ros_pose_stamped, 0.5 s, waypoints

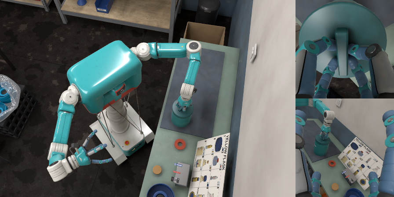R 484 -287 1337, 9 99 -10, 90 -12 -41, 126, tips 0 -73 123, 72 0 123, 0 72 123, -72 0 123. L 446 283 961, 0 0 -100, 65 76 0, 20, tips 0 13 123, 22 0 123, 0 -21 123, -13 0 123. Base. Camera 930 -341 2495, -39 28 -88, 62 79 -2
right_pose: {position: {x: 0.4844, y: -0.2874, z: 1.3369}, orientation: {x: -0.641, y: -0.372, z: -0.388, w: 0.548}}
right_gripper: {position: 0.1261}
right_thumb: {thumb_x: 0.0000, thumb_y: -0.0726, thumb_z: 0.1232}
right_index: {index_x: 0.0724, index_y: 0.0000, index_z: 0.1233}
right_middle: {middle_x: 0.0000, middle_y: 0.0724, middle_z: 0.1233}
right_ring: {ring_x: -0.0724, ring_y: 0.0000, ring_z: 0.1233}
left_pose: {position: {x: 0.4465, y: 0.2831, z: 0.9614}, orientation: {x: 0.344, y: 0.939, z: -0.002, w: 0.001}}
left_gripper: {position: 0.0204}
left_thumb: {thumb_x: 0.0000, thumb_y: 0.0128, thumb_z: 0.1227}
left_index: {index_x: 0.0220, index_y: 0.0000, index_z: 0.1227}
left_middle: {middle_x: 0.0000, middle_y: -0.0209, middle_z: 0.1231}
left_ring: {ring_x: -0.0131, ring_y: 0.0000, ring_z: 0.1227}
base: {forward: 0.0000, left: 0.0000, turn_left: 0.000}

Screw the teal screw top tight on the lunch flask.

right_pose: {position: {x: 0.4844, y: -0.2875, z: 1.3370}, orientation: {x: -0.641, y: -0.371, z: -0.388, w: 0.549}}
left_pose: {position: {x: 0.4467, y: 0.2819, z: 0.9561}, orientation: {x: 0.470, y: 0.883, z: -0.004, w: 0.001}}
left_gripper: {position: 0.0035}
left_thumb: {thumb_x: 0.0000, thumb_y: -0.0111, thumb_z: 0.1049}
left_index: {index_x: -0.0147, index_y: -0.0010, index_z: 0.0974}
left_middle: {middle_x: 0.0000, middle_y: 0.0171, middle_z: 0.0951}
left_ring: {ring_x: 0.0219, ring_y: 0.0000, ring_z: 0.0937}
